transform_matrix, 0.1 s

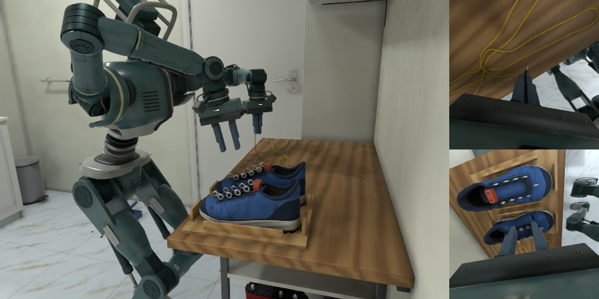R 455 -175 195, 21 10 -97, -97 -9 -21, 30. L 384 278 138, 1 0 -100, -70 -72 -1, 4. Base. Camera 809 -1004 435, -39 88 -27, 92 40 -3
right matrix: 0.111 -0.972 0.206 0.455 -0.991 -0.093 0.100 -0.175 -0.078 -0.215 -0.974 0.195; gripper: 0.030
left matrix: 0.718 -0.696 0.011 0.384 -0.696 -0.718 -0.003 0.278 0.010 -0.006 -1.000 0.138; gripper: 0.004
base: 0.000 0.000 0.000

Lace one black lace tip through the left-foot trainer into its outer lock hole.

right matrix: 0.112 -0.972 0.205 0.455 -0.991 -0.092 0.100 -0.175 -0.078 -0.215 -0.974 0.195
left matrix: 0.475 -0.880 0.010 0.385 -0.880 -0.475 -0.005 0.234 0.010 -0.006 -1.000 0.145; gripper: 0.000
